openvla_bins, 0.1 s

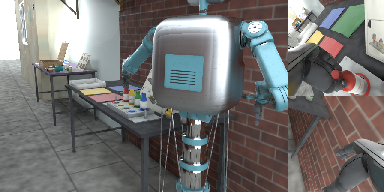R 596 127 1394, 0 98 22, 40 -20 89, 96, tips 15 -12 123, 21 106 124, 4 106 125. L -133 -62 2035, 0 98 22, 26 21 -94, 21, tips 16 -27 125, 21 -62 125, 4 -64 126. Base. Camera 532, 0 -98 -22

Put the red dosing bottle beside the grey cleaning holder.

128 128 128 128 128 128 255 128 128 128 128 128 128 128 128 128 128 128 128 128 128 128 62 128 129 128 128 127 128 128 127 128 128 128 128
